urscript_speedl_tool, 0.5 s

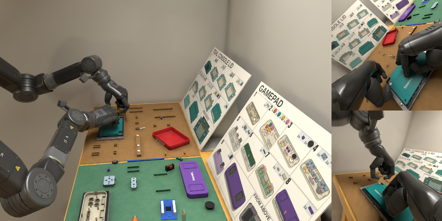R -226 512 1051, 10 76 64, 71 -51 49, 0, tips 21 44 80, 17 49 125, 6 43 74, -10 40 66, -22 38 60. L -201 503 1113, 0 100 0, -96 0 27, 7, tips 18 -31 106, 18 -63 108, 6 -44 74, -10 -41 66, -21 -39 60. Base. Camera 538, 0 41 91, 100 1 0

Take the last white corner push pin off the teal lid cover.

speedl(in_tool([0.000, 0.000, 0.000, 0.00, 0.00, 0.00]), a=5) # right
rq_move(255) # right
set_thumb([0.000, 0.000, 0.000]) # right
set_index([0.000, -0.002, -0.002]) # right
set_middle([0.000, 0.000, 0.000]) # right
set_ring([0.000, 0.000, 0.000]) # right
set_little([0.000, 0.000, 0.000]) # right
speedl(in_tool([0.000, 0.000, 0.034, 0.00, 0.00, 0.00]), a=5) # left
rq_move(235) # left
set_thumb([0.000, 0.000, 0.000]) # left
set_index([0.000, 0.000, 0.000]) # left
set_middle([0.000, 0.000, 0.000]) # left
set_ring([0.000, 0.000, 0.000]) # left
set_little([0.000, 0.000, 0.000]) # left
set_base([0.000, 0.000, 0.000])
